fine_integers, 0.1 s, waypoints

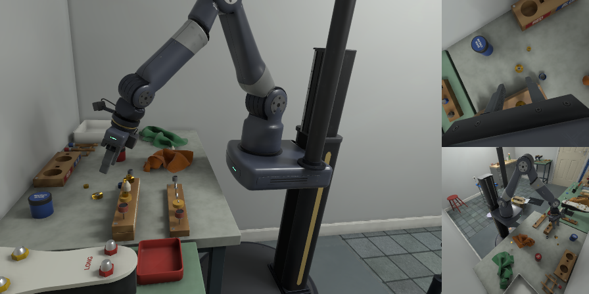R 559 137 916, 36 -9 -93, -21 -98 1, 45. Base. Camera 430 863 1242, -23 -91 -35, -97 22 8
55867,13668,91577,30199,-3153,5844,4527,0,0,0

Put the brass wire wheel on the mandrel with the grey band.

58578,12039,89577,30181,-3128,5789,4526,5,33,-4
